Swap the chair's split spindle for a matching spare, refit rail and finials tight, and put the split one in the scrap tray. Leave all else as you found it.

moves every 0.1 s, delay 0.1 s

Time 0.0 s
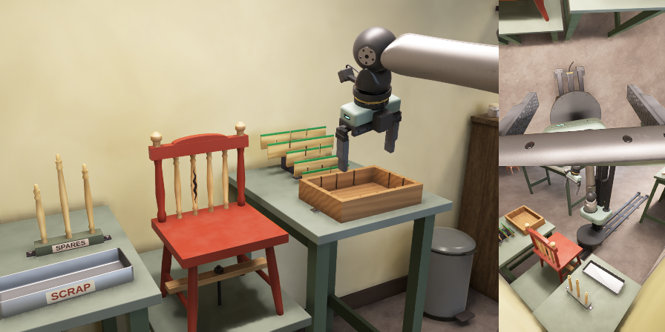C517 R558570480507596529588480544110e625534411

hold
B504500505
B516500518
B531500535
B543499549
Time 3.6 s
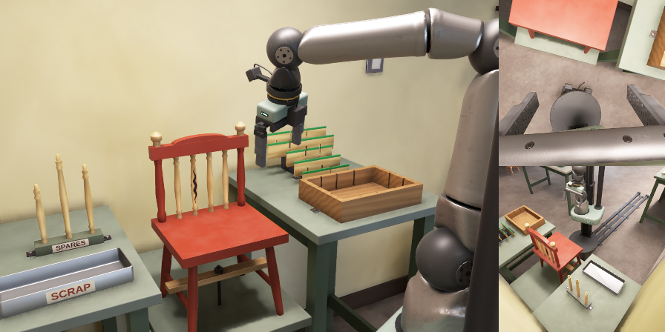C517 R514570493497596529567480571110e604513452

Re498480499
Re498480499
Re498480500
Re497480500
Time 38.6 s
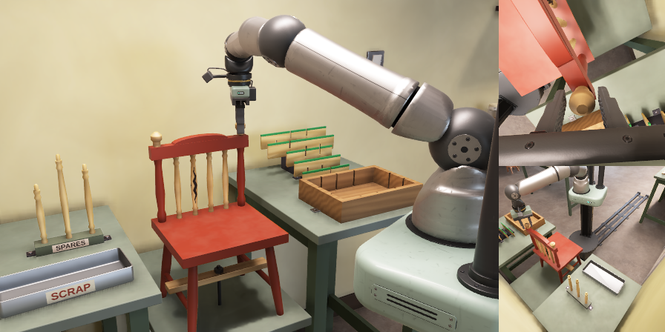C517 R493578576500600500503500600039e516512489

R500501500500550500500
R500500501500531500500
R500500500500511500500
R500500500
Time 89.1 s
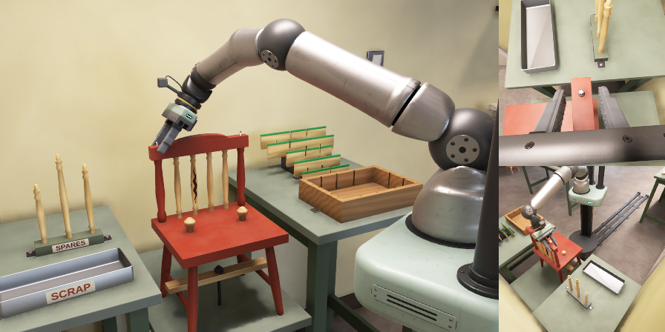C517 R438584548445579472454500589041e516513490

hold
R500500500
R500500500500500500460
hold
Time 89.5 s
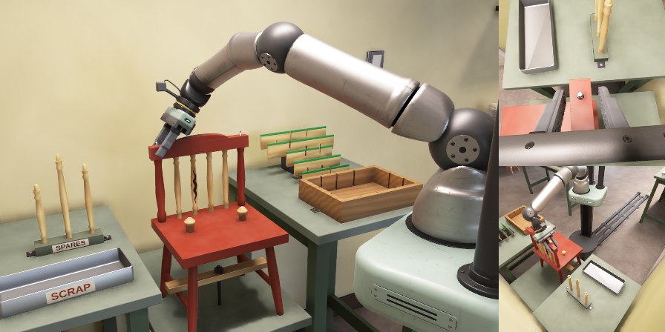C517 R437586548445579472455500589041e515515491

hold
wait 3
R500496500501500499500
R500492500501500498500
R499487500502500497500
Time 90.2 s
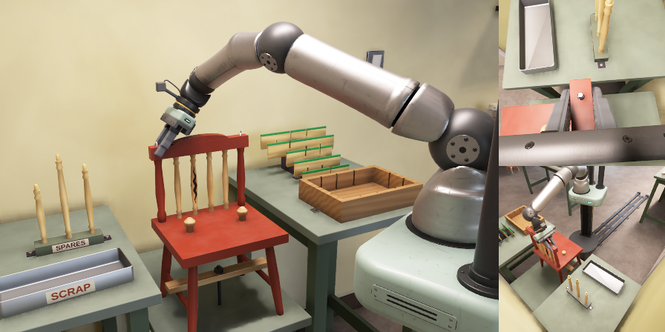C517 R437586548445579472454500589024e515514490

R499482499
R499477499502500499500
R499471499502500499500
R499467499
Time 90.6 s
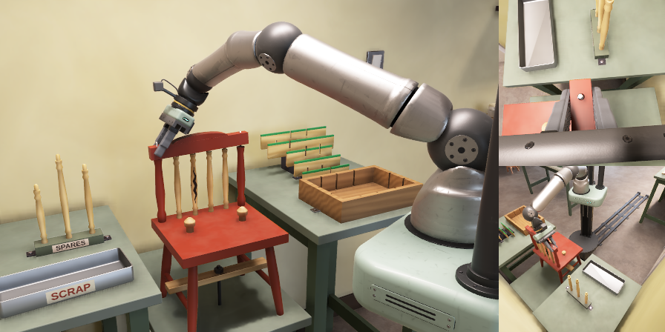C517 R437585548448581473455501589024e515514490

R499467499
R502457500
R502456500
R502465500
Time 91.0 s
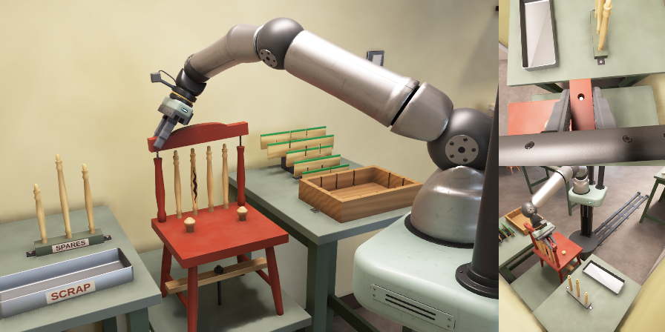C517 R437578548450583474455501589024e516511489

R502476501500500502500
R501503500
R497513498
hold
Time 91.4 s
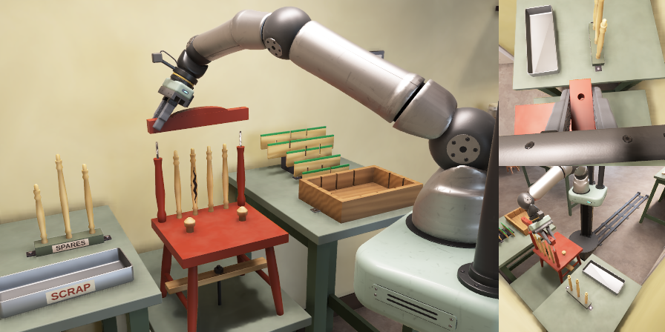C517 R437569548448581474455500589024e518508489

R501502500
hold
hold
R501500500
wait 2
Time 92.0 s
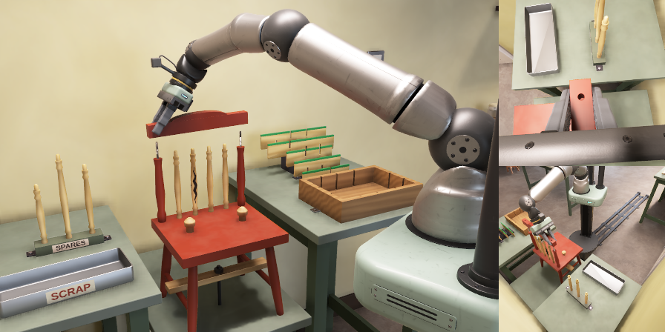C517 R437571548448581474455500589024e517509489

hold
R503500495
R507499488e498489485
R513498477
R518498468
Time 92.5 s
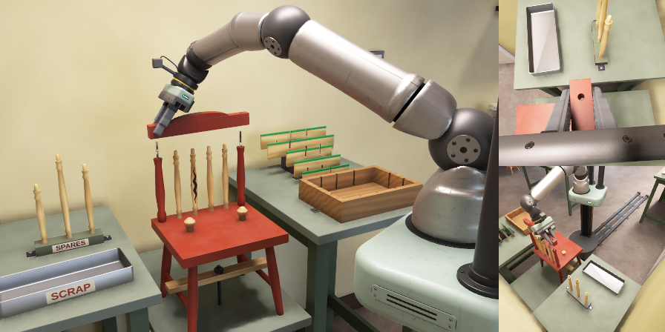C517 R438571545448581474455500589024e517506486

R522498461
R524500458
R524505457e512472466
R523511459e511478470
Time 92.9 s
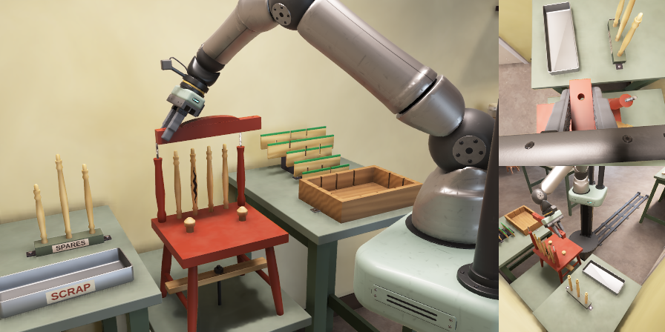C517 R447571529447581474455499589024e521491471

R519523464e507487480
R515534472e500497489
R510543483e491508499
R505547492500500500500e485517506
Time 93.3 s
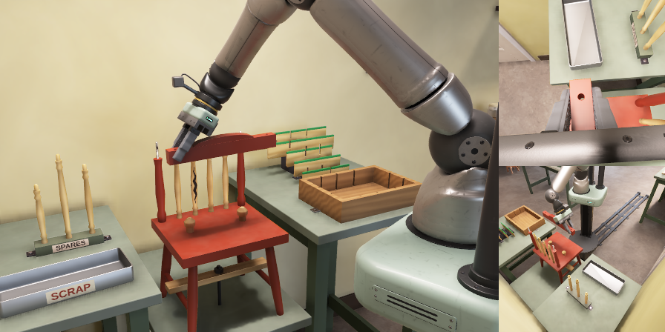C517 R455581513448581474455500589024e524485461

R502549498e482524511
R501550500e481527512
R501549500500500500500e481529513
R501548500e482530513
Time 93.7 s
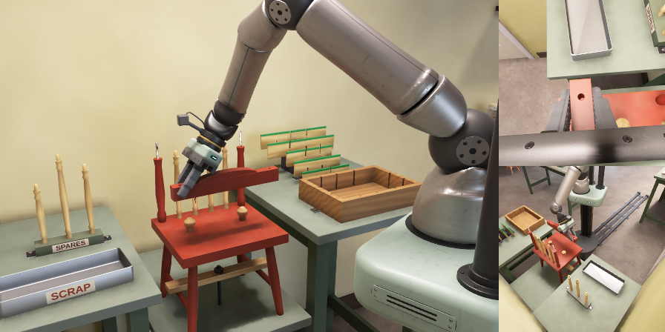C517 R456602510447580473454500589024e517494466

R500547500e484531512
R501543500e486530511
R501534500e490524509
R501523500500501500500e493517506
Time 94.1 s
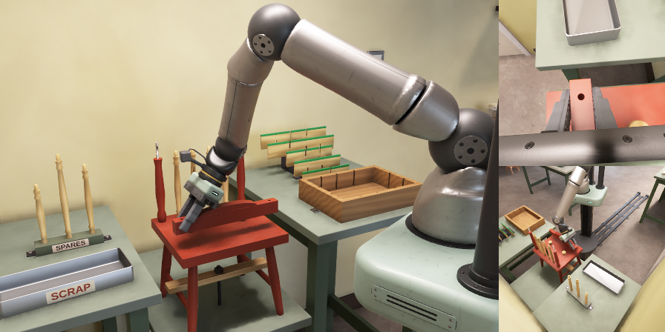C517 R457623510447580472454500589024e510508472

R501513501
R500507500500500499500
R500503500
R500502500500500500518
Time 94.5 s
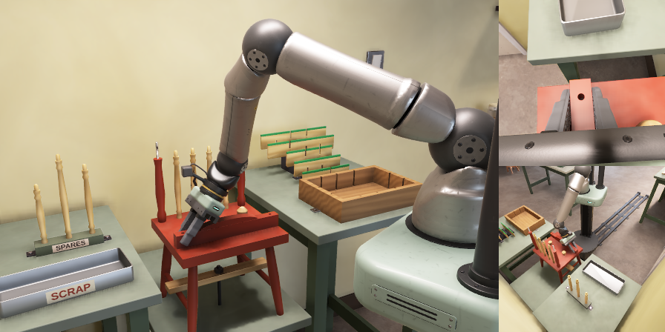C517 R457631510446579472455500589024e508513474

hold
hold
hold
hold
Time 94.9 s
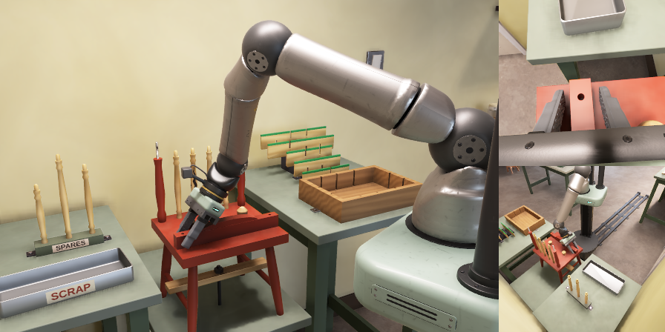C517 R457631510446579472455500589042e508514474

hold
R500494500
R500485500
R500471499
R501462500501499500500e510474488
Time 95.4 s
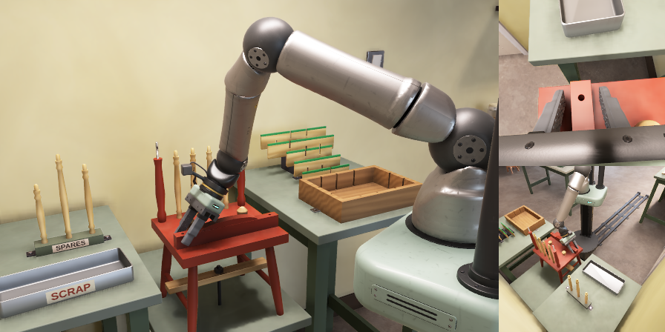C517 R457628510446579472455500589042e509511473

R503463506507493498500
R505471513514487496500
R506484517518483496500
R507494519521480495497
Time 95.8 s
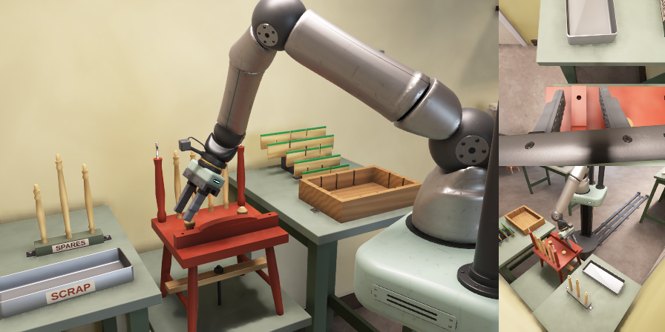C517 R458613513451584476446492584042e513501467

R508500519522480495500
R507500519522480495500
R507499519522480495500e496502484
R506499518522480495500
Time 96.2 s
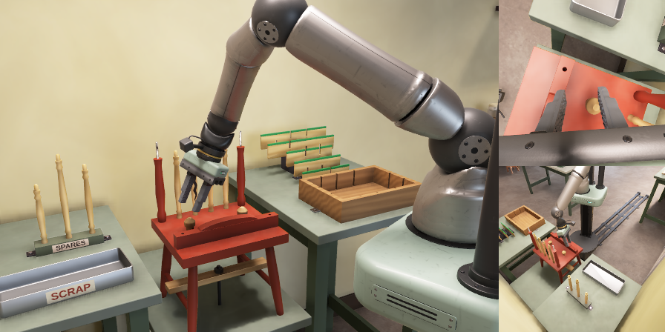C517 R461612521463593492422474558039e512500463

R506499518522480494500
R506498519522480494497
R505498518522480495497
R505497518522480495500
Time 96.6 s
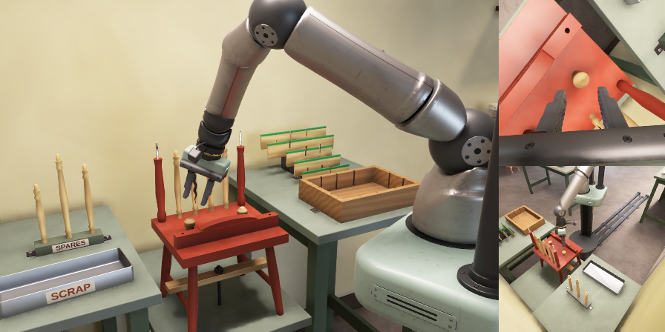C517 R464611530471595513407469520036e511500456

R505497519522479495500
R505497518521480495500e505492503
R504497514517485496500
R502499509512490497500
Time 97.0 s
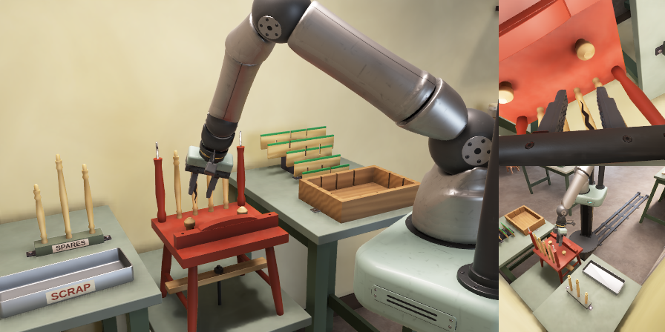C517 R466610538470589535405476481036e512497456

R502499509509492498500e516486527
R504501508508492497500e527480544
R504499509509491497500e535481556
R501496512513487498500e536487557
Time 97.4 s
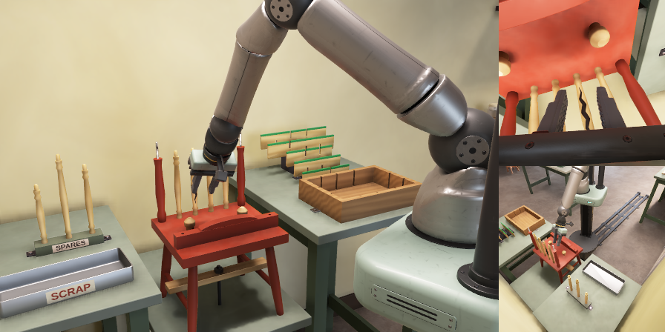C517 R468610542469584544408485464036e520492467

R502494515516485497500e528495544
R499495511513488498500e516500525
R499497506507493499500e508501512
R500499502503496500500e504500506
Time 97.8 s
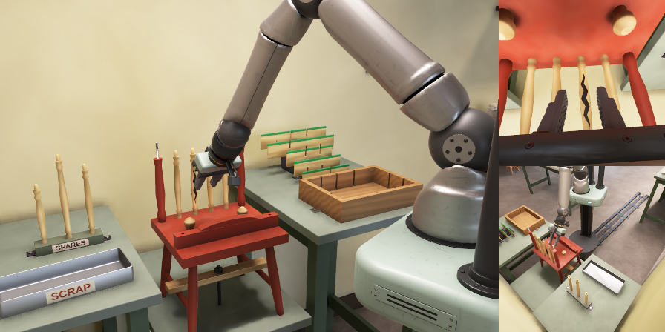C517 R469608547463576554416499445036e532488486

hold
hold
hold
R498502504
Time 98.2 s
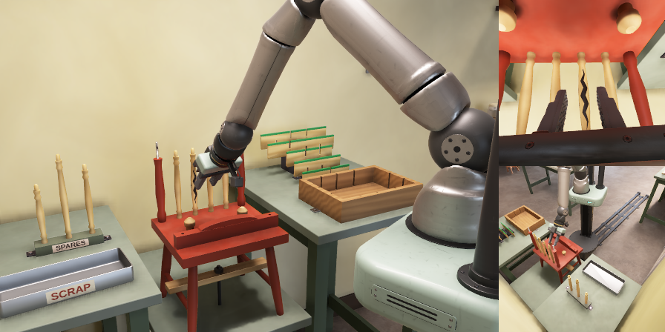C517 R469607548462574555418500442036e533488487

R494504508
R489507515
R485509519
R485509519
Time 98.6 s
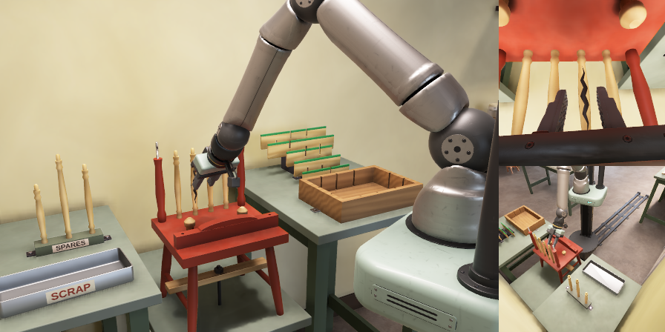C517 R466609552462574555418500443036e530491488

R487507516
R491505513
R494504508
R497502504
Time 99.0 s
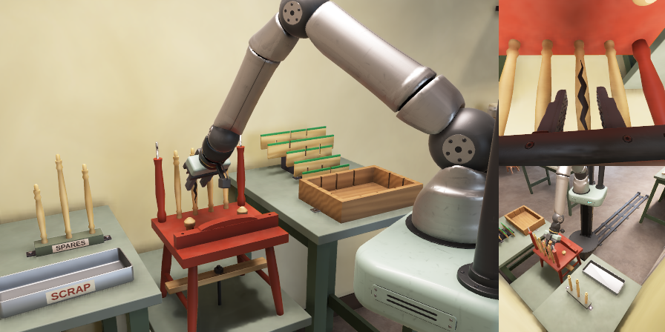C517 R461612559462574555418500443036e525498490

R498500502
hold
hold
R501501500500500500464
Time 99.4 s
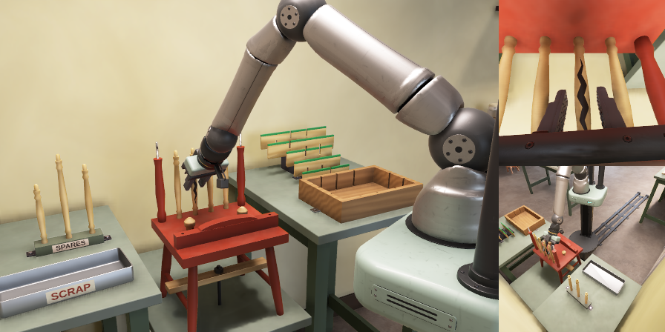C517 R460613560462574555418500443036e525499490

hold
R500500500
hold
hold
hold
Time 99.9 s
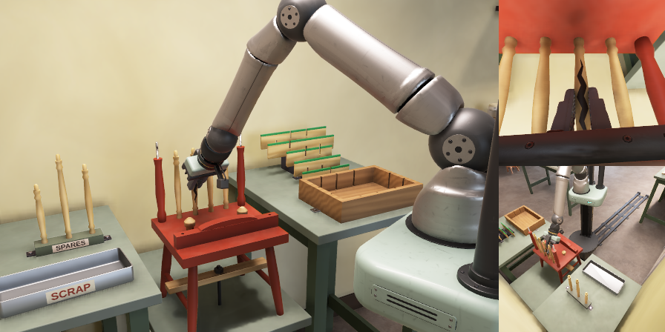C517 R460613560462574555418500443016e525499490

R500496500
R500492500
R500488500
R500486500
R500485500
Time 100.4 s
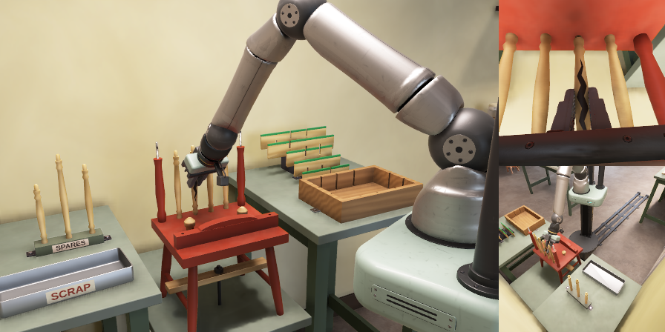C517 R460611560462575555418500442016e525498488

R501488499
R500491500
R500492500
hold
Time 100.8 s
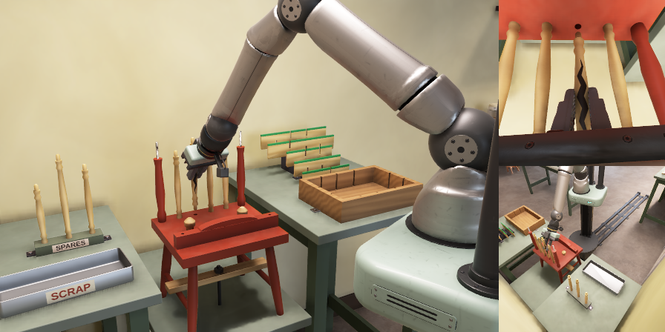C517 R460605561462574555418500443016e525495484

hold
R500500500
hold
hold
R502498496499501500500
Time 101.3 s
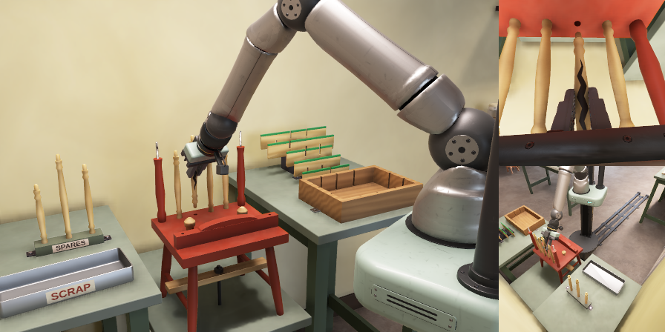C517 R460604560462574555418500443016e525494483

R506494490
R511488479498502500500
R515484471496503501500
R515481463493505501500
